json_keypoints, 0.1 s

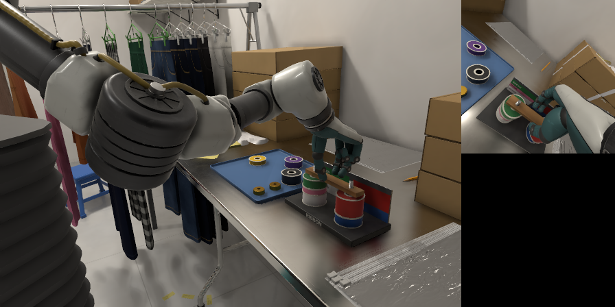R 447 -579 106, 0 0 -100, 86 -51 0, 29, tips 15 25 124, 24 69 125, 6 69 125, -10 41 63, -22 40 58. Base. Camera -191 -707 384, 81 47 -34, 48 -87 -6
{"arm": {"points": [447.1, -578.5, 226.4, 426.1, -565.9, 106.4, 468.4, -591.3, 106.5], "thumb": [14.9, 24.8, 123.9], "index": [23.9, 69.0, 125.5], "middle": [6.5, 69.2, 125.3], "ring": [-10.1, 41.0, 62.9], "little": [-22.0, 39.8, 57.7]}, "base": [0.0, 0.0, 0.000]}

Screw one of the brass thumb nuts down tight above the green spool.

{"arm": {"points": [451.3, -555.7, 252.4, 428.6, -545.8, 132.4, 474.2, -565.6, 132.4], "thumb": [15.1, 25.4, 123.9], "index": [24.0, 68.5, 125.4], "middle": [6.4, 68.8, 125.1], "ring": [-10.2, 41.0, 64.1], "little": [-21.6, 39.8, 58.6]}}
